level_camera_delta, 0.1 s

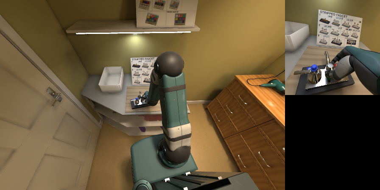R -1 714 529, -48 86 18, 35 0 94, 11, tips 15 29 124, 15 64 126, 7 44 64. Base. Head -12 52. Camera 821, 0 78 62, 100 0 0

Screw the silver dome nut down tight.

R501500499500500500489t501510497i502488496m500501498 B500500500
